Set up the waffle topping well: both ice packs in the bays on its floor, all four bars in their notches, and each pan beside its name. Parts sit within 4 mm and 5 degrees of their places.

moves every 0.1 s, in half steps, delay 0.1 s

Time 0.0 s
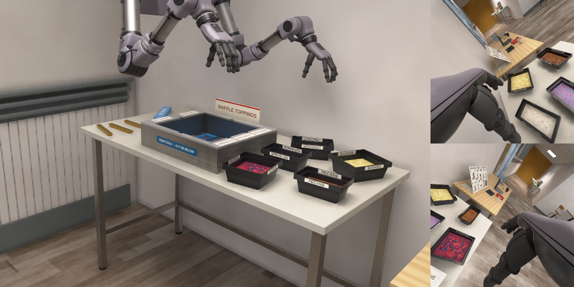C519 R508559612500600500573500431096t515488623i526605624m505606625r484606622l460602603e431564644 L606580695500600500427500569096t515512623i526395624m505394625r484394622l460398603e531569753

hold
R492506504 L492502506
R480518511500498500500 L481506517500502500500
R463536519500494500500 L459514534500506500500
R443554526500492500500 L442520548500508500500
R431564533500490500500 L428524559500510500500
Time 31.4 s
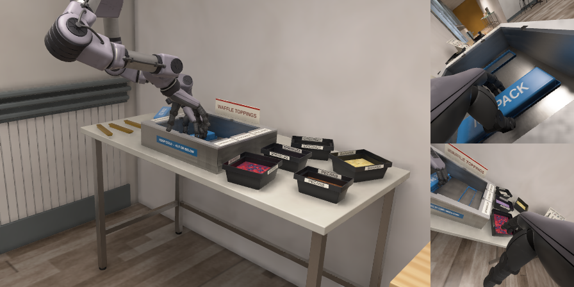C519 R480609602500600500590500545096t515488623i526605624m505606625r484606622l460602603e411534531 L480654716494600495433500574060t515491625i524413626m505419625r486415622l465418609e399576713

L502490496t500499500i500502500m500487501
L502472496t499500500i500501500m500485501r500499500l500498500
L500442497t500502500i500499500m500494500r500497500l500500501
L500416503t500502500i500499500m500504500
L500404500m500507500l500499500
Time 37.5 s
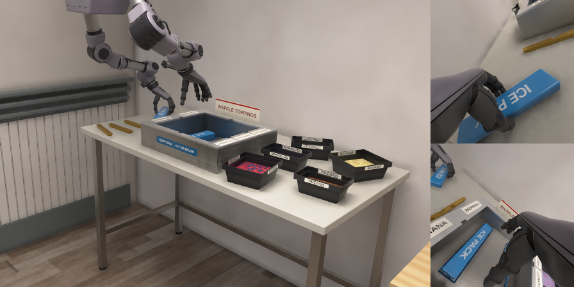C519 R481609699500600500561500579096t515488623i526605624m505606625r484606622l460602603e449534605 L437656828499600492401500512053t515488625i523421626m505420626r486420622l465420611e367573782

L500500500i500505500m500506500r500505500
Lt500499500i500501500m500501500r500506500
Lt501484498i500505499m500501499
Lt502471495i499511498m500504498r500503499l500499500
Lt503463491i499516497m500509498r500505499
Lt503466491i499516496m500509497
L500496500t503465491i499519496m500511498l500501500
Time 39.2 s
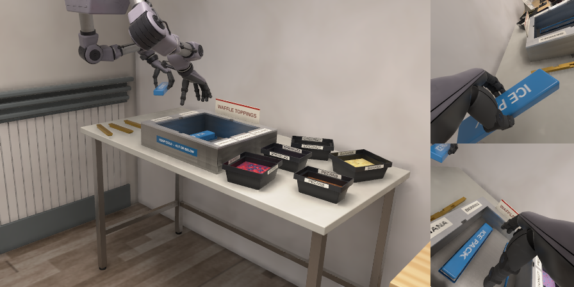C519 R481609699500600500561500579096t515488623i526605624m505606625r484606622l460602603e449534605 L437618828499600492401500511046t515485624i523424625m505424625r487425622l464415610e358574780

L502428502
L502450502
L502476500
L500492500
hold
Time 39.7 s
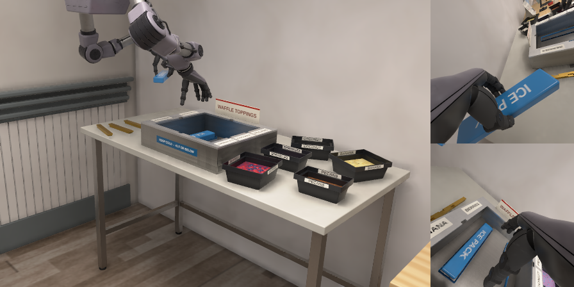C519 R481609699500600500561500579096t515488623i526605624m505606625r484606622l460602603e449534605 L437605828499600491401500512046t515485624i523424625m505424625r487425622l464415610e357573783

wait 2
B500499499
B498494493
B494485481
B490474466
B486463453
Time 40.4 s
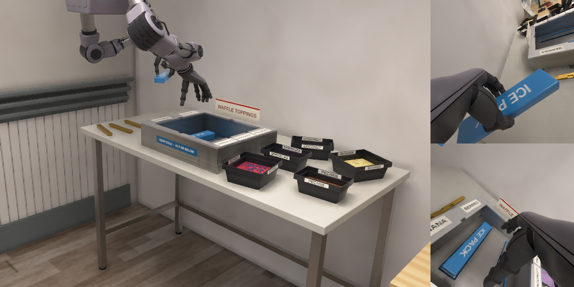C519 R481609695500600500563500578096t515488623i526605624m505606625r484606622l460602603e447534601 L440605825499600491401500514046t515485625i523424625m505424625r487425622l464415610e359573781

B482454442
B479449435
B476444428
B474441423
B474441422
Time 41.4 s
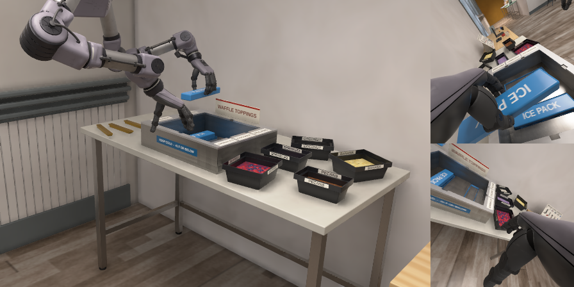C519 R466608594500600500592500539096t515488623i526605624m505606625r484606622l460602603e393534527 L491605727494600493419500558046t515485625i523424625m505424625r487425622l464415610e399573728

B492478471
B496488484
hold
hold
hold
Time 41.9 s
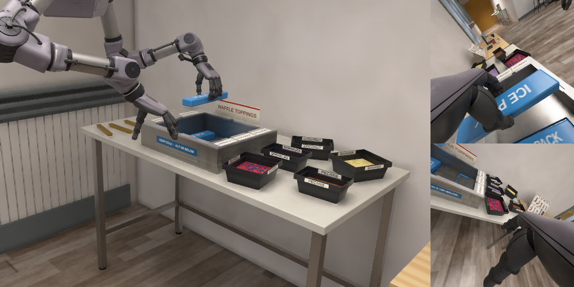C519 R458609576500600500595500531096t515488623i526605624m505606625r484606622l460602603e378534516 L494605706494600493425500566046t515485624i523424625m505424625r487425621l464415610e403573715

hold
hold
hold
L501500499
L508512492
L516528482500502500500
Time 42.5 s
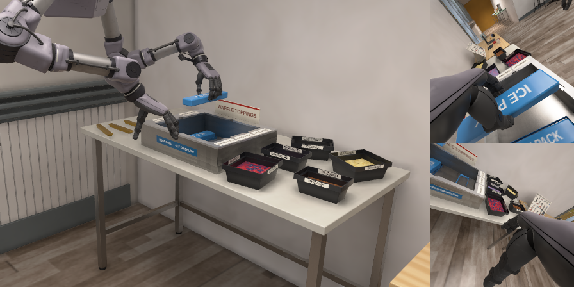C519 R458609577500600500595500531096t515488623i526605624m505606625r484606622l460602603e379534516 L495605707494600493425500566046t515485624i523424625m505424625r487425621l464415610e403573716

L525550469500504500500
L535566459500504500500
L541578450500506500500
L544582448501506499500
L542586449501506499500
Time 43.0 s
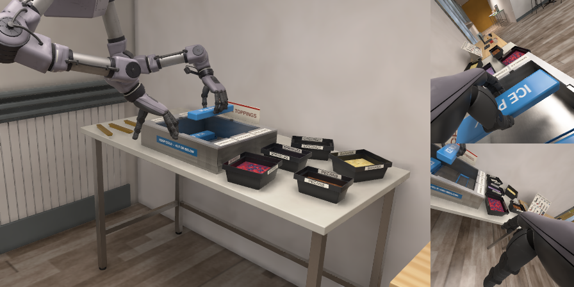C519 R458609576500600500595500531096t515488623i526605624m505606625r484606622l460602603e379534516 L502620699493600493427500568046t515485624i523424625m505424625r487425621l464415610e411574704

L541588450
L538586456500504497500
L534580463500504497500
L521564476
L511542489
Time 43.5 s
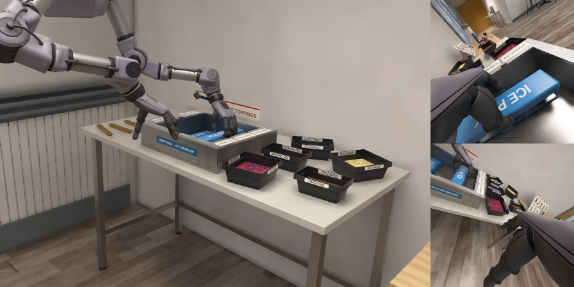C519 R458609576500600500595500531096t515488623i526605624m505606625r484606622l460602603e379534516 L512643687493600493430500571046t515485624i523424625m505424625r487425621l464415610e426569696

L504522496501500499500
L503504500
hold
hold
hold
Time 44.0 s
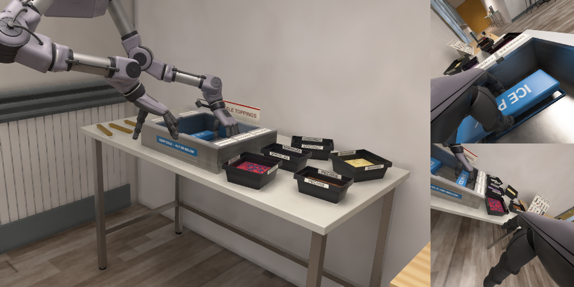C519 R458609576500600500595500531096t515488623i526605624m505606625r484606622l460602603e379534516 L513649685494600494430500572046t515485624i523424625m505424625r487425621l464415610e430567695

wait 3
L503498503r500505499
hold
hold
L500498500
hold
L500500500
L500504500
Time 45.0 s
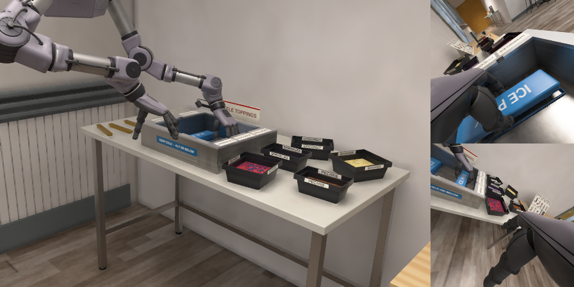C519 R458609576500600500595500531096t515488623i526605624m505606625r484606622l460602603e379534516 L513649685494600494430500572046t515485624i523424625m505424625r487425621l464415610e430567695

L500506500
L500508500499500501500
L500508500
L500508500
L500510500
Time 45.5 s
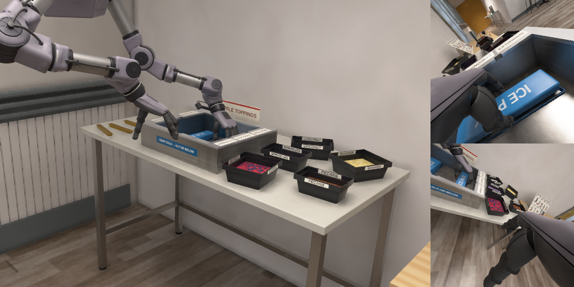C519 R458609577500600500595500531096t515488623i526605624m505606625r484606622l460602603e379534516 L513651685493600493430500572046t515485624i523424625m505424625r487425621l464415610e431567696

L500510500t504465491m500510498
L501508501
L500508500
L500506500
L500498500
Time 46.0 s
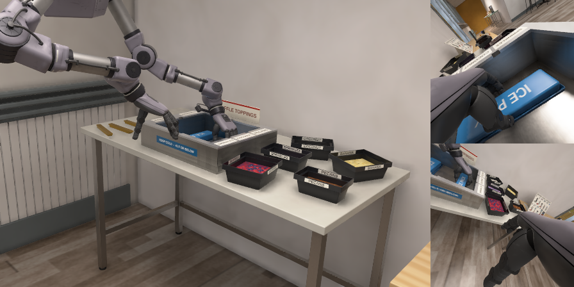C519 R458609577500600500595500531096t515488623i526605624m505606625r484606622l460602603e379534516 L513654685493600493430500572046t515485624i523424625m505424626r487425621l464415610e433566696

hold
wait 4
L503498500t503467492i499518496
L503502500t501483498i499509499m500505499r500502500
Lt500501500i500500501m500500501r500499500
Li500499500m500499500l500499500
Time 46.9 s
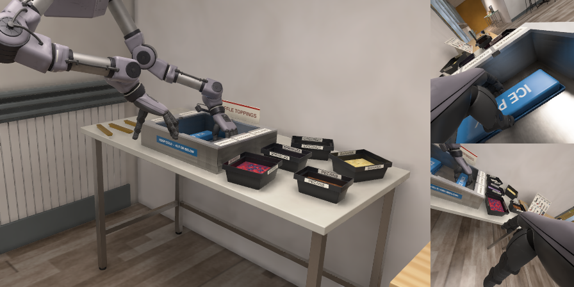C519 R458609577500600500595500531096t515488623i526605624m505606625r484606622l460602603e379534516 L513654685493600493430500572047t515486625i523424625m505425625r487425621l464415610e433565696

Lm500498500r500499500
Lt500499500i500499500r500499500l500500501
Lt500500499i500498500m500497501r500498500l500499500
Lt500504500i501495500m500493501r499494500l499495499
Lt500506499i501493499m500488500r499492500l498492497
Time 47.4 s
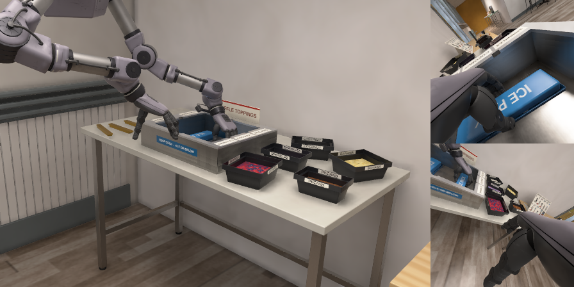C519 R458609577500600500595500531096t515488623i526605624m505606625r484606622l460602603e379534516 L513654685493600493430500572051t515489624i523421626m505424625r486422621l464414610e433565696

L500502500t500504500i500495500m500487500
Lt499500500i500498500m500487500l499496499
L500498500m500499500
L500480500t500498500m500504500l500499500
L497462503l500501501
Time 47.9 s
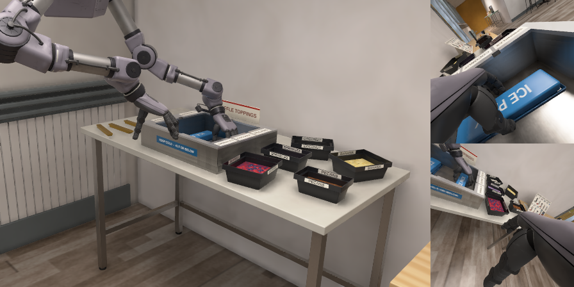C519 R458609576500600500595500531096t515488623i526605624m505606625r484606622l460602603e379534516 L513654685493600493430500572063t515492624i524416626m505412625r486415621l462407608e434565696

L482442516l501502501
L465434535501498501500t500497500i500501500m500501500r500502500l500501500
L444442557501496501500t500494500i500505500m500504500r500505500l501503501
L429458574500494500500t500491500i499508500m500508500r501509500l501506501
L419470581t500490500i499510500m500510500r501510500l501507500
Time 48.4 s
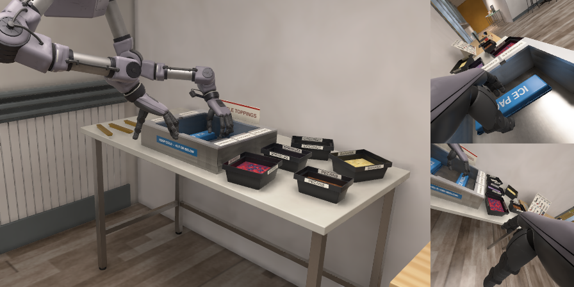C519 R458608576500600500595500531096t515488623i526605624m505606625r484606622l460602603e379534516 L505639694494600494429500570054t515487624i524419626m505418625r486419621l464413610e419572699

L418474582499496501500t500496500i500505500m500505500r500505500l502507499
L421474582499494501500t500498500i500504500m500505500r500503500l501506499
L418478585500494500500t500502500i500501500m500501500l501507499
L419480584500494500500t500494499i500505499m500502499
L418482582t500500501i500501500m500501500r500501500l500499500
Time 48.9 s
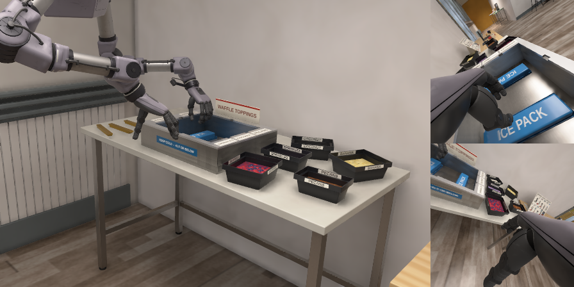C519 R458609577500600500595500531096t515488623i526605624m505606625r484606622l460602603e379534516 L484632715495600494425500567040t515481624i523427626m505426625r487427621l466425609e394573718

L418482585499494501500t500500501i500501500m500500501l500501500
L418486585t501493499i500504499m500503500
L418490582500494500500t500499500i500499500m500501500
L419496581500494500500
L418506582500494500500
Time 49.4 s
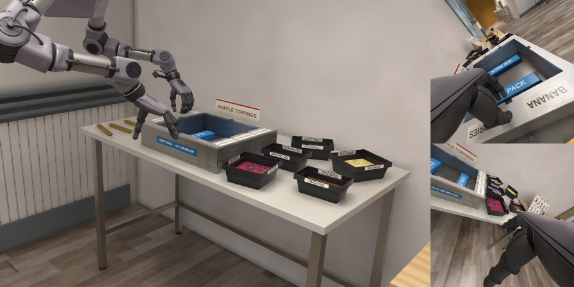C519 R458608576500600500595500531096t515488623i526605624m505606625r484606622l460602603e379534516 L462628736495600493422500563033t515477624i523429625m505429625r487427621l466427609e373558747

L425520578500496500500t500501500
L441544559500496500500
L458566542
L480576520
L494576506
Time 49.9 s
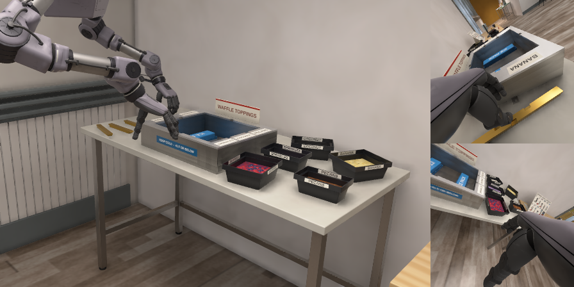C519 R458609577500600500595500531096t515488623i526605624m505606625r484606622l460602603e379534516 L447639752495600493420500560036t515479624i523428625m505428625r487427621l466427609e366543760

L500562500501500501500
L501546499
L500524500
L500508500
hold
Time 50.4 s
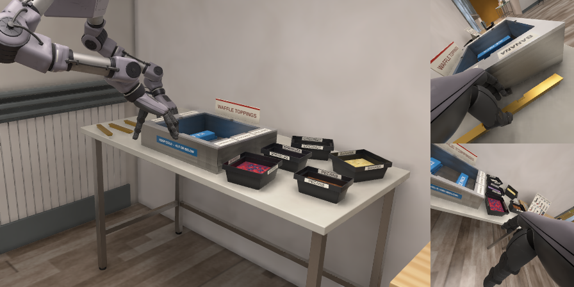C519 R458609576500600500595500531096t515488623i526605624m505606625r484606622l460602603e379534516 L446651752495600493420500560036t515479624i523428625m505428625r487427621l466427609e370554751

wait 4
L499500499
hold
hold
hold
L501514501
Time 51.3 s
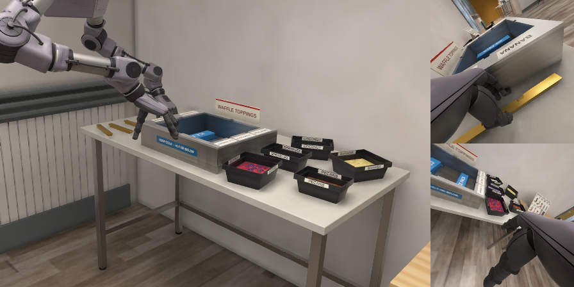C519 R458609576500600500595500531096t515488623i526605624m505606625r484606622l460602603e379534516 L446651752494600494420499560036t515479624i523428625m505428625r487427621l466427609e370554751

L501530501499498499500t500498500i500502500m500502500r500501500l500502500
L503536500t500495500i500505500m500505500r500505500l501505500
L501532501t500495500m500505500l501505500
L500518500t500495500i500505500m500505500r500505500l501505500
Lt500496500i500505500m500505500r500505500l501504500
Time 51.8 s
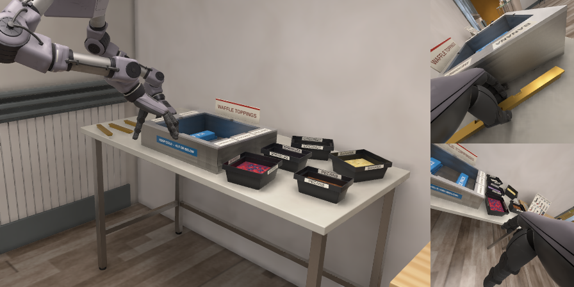C519 R458609576500600500595500531096t515488623i526605624m505606625r484606622l460602603e379534516 L446658753495600493419500559026t515474624i522432625m505433625r487432621l467432609e374558747

L500500500t500496500i500505500m500505500r500505500l501504500
Lt500496500i500505500m500505500r500505500l501504500
Lt500496500i500505500m500505500r500505500l501504500
Lt500498500i500501500m500501500r500505500l501505500
Lt501486495i500506497m500503498r500505500l501505500
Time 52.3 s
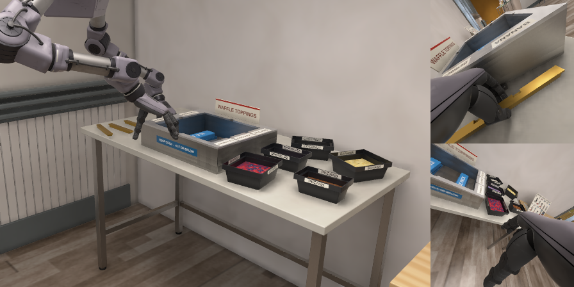C519 R458609576500600500595500531096t515488623i526605624m505606625r484606622l460602603e379534516 L447658752495600493419500559017t515471625i522438626m505439626r488439622l469438609e375559747

Lt503473490i499512495m500506497r500503499
Lt504466485i499517494m500509496r500505498
Lt504468486i499516494r500506498
L500496500t504468486i499517494m500510496l500501500
L501482501
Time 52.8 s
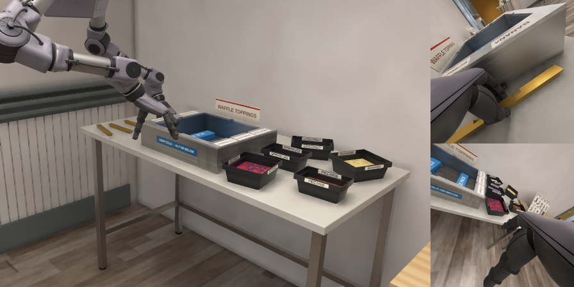C519 R458609577500600500595500531096t515488623i526605624m505606625r484606622l460602603e379534516 L446658752495600493420500559014t515468624i522439625m505439625r488440622l470443609e374559747

L501460501i499518493
L501432501
L506406494
L517396483500502500500
L528402469500504500500
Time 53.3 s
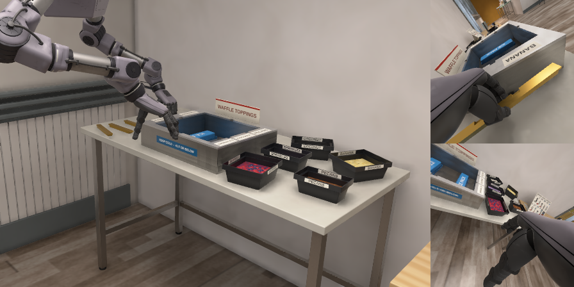C519 R458609577500600500595500531096t515488623i526605624m505606625r484606622l460602603e379534516 L447642752495600493420500559014t516468624i522438625m505439625r488440622l470443609e368550754

L542414449499506499500
L554434435499506499500
L566460425500506500500
L575478416501508499500
L578488414501508499500r500507497
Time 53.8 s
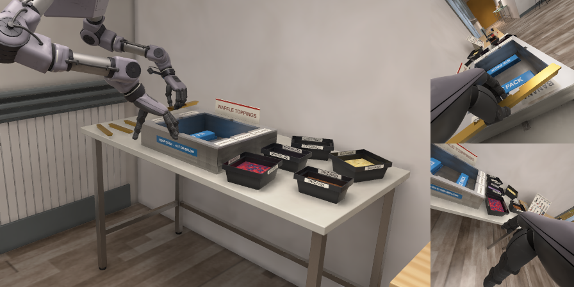C519 R458609577500600500595500531096t515488623i526605624m505606625r484606622l460602603e379534516 L461625736495600494423500564014t516468624i522438625m505439625r488440622l470443609e368549755

L576492415501508499500
L575494416501508499500
L575494414501508499500
L575494414501508499500
L573498418501508499500
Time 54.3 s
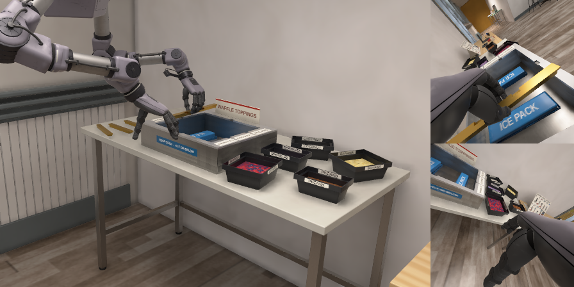C519 R458609576500600499595500531096t515488623i526605624m505606625r484606622l460602603e379534516 L481623714496600495428500569014t516468624i522438625m505439625r488441622l470443609e386571726

L568512424501508499500
L558524433500506500500
L535532459500504500500
L516532484
L500520500
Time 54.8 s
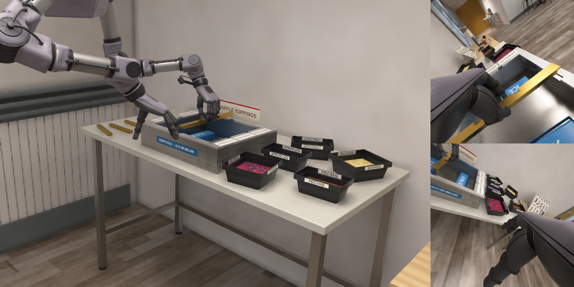C519 R458608576500600499595500531096t515488623i526605624m505606625r484606622l460602603e379534516 L495629698495600496432500573014t516468624i522438625m505439625r488441622l470443609e404575704

L499506501
hold
hold
Lt502469486r500505498
hold
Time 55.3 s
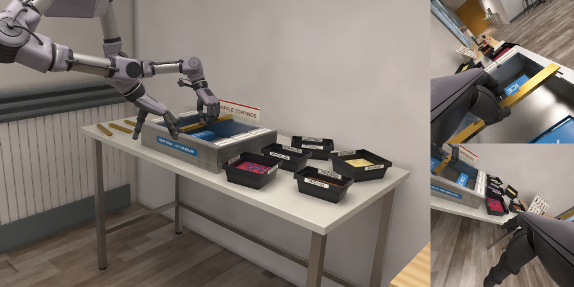C519 R458609576500600500595500531096t515488623i526605624m505606625r484606622l460602603e379534516 L495630698496600496432500573014t516468624i522438625m505439625r488441622l470443609e404575703

hold
L501502501499502499500
L500506503497506497500
L500508503499506499500
L500508503
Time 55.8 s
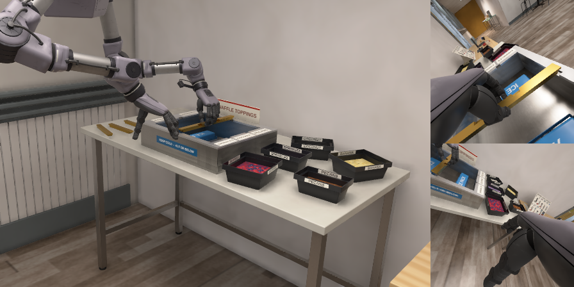C519 R458609576500600500595500531096t515488623i526605624m505606625r484606622l460602603e379534516 L495632699496600495434502575014t515468624i522438625m505439625r488441622l470443609e405575704

L501510499
L500510500
L500510500
L500510500
L500510500
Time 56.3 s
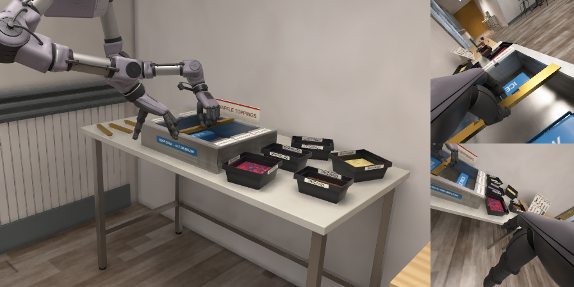C519 R458609576500600500595500531096t515488623i526605624m505606625r484606622l460602603e379534516 L495634699496600495434501575014t515468624i522438625m505439625r488441622l470443609e405574705

L500510500
hold
L500498500
hold
hold
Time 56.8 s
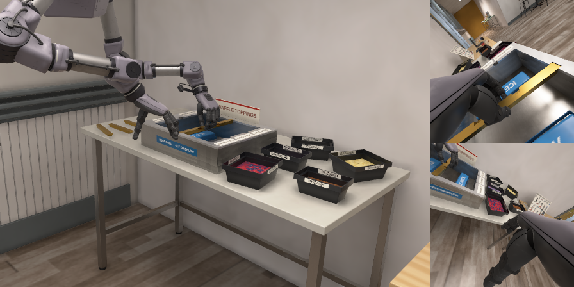C519 R458609576500600500595500531096t515488623i526605624m505606625r484606622l460602603e379534516 L495636699496600495434501575014t515468624i522438625m505439625r488441622l470443609e405574705

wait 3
L500500500500502500500t501475491i499514495m500508497
L500502500t500490497i500506498m500503499r500502499
Lt500501500i500499500m500499500r500499500
Ll500499500
Li500499500m500499500r500499500l500498500
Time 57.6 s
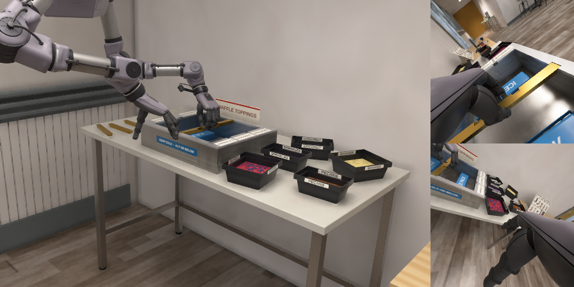C519 R458609576500600500595500531096t515488623i526605624m505606625r484606622l460602603e379534516 L495636699496600495435502576017t516470624i522437625m505438626r488440622l470443609e406574705

L500502500t500500499i500499500m500499500r500499500
Lt500502500i500498500m500497500r500497500l499497500
Lt500506500i501494500m500494500r499492500l499493500
Lt499507500i501494500m500493500r499491500l498490500
Lt499504500i500496500l498492500
L500498500i500499500r500498500l499494500
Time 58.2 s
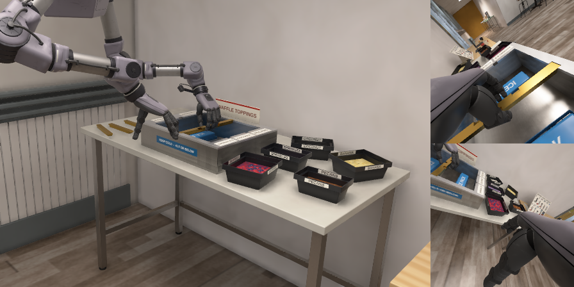C519 R458609577500600500595500531096t515488623i526605624m505606625r484606622l460602603e379534516 L495636699496600495435501576031t515476624i522430626m505431626r487431622l468433609e406574705

L500482500
L497462503
L483444517500508500500
L466436534500518500500t500501500i500499500m500499500r500498500l500498500
L445452555499528501500t500502500i500498500m500498500r500497500l499497500
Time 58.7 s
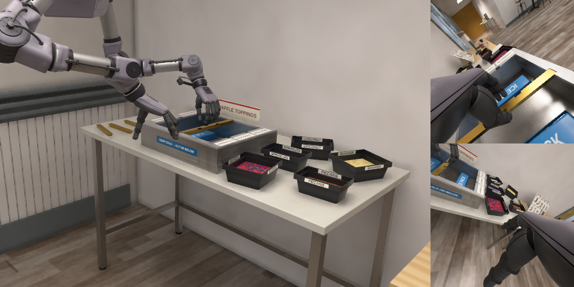C519 R458609576500600500595500531096t515488623i526605624m505606625r484606622l460602603e379534516 L493627701496600495437502578032t515477624i523430626m505430626r487430622l467429609e404575706

L429474568499536501500
L421494576499540501500l500499500
L422504575499538501500
L422510575500538503500
L421514576500540503500
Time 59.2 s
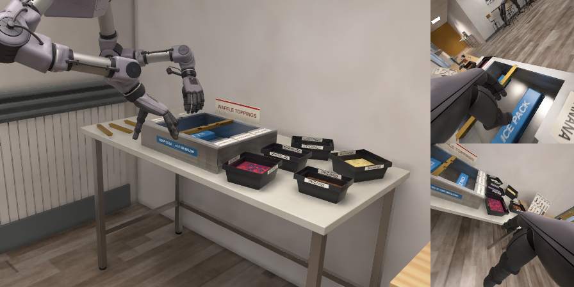C519 R458609576500600500595500531096t515488623i526605624m505606625r484606622l460602603e379534516 L474623718495600496465502594036t515478624i523428626m505428626r487427622l466427609e393570730

L422518575499540501500
L422520575499540501500
L421522576501540501500
L422522575501538501500
L422524575501538501500
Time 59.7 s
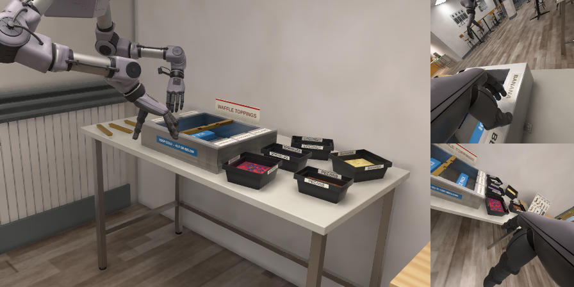C519 R458609577500600500595500531096t515488623i526605624m505606625r484606622l460602603e379534516 L453627738493600499501501600036t515478624i523428626m505428626r487427622l466427609e385559748

L422524575500540503500
L421526574500540503500
L422528572501538501500
L422530572501538501500
L422532575501540501500
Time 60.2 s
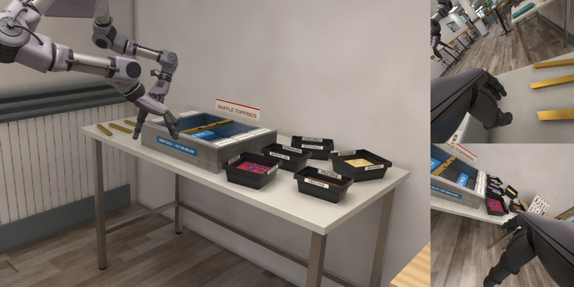C519 R458609577500600500595500531096t515488623i526605624m505606625r484606622l460602603e379534516 L432634757492600502535501594036t515478624i523428626m505428626r487427622l466427609e380552756

L422534575501540501500
L422538572503538500500
L431544564503536500500
L439548555501532501500
L459546538501522501500
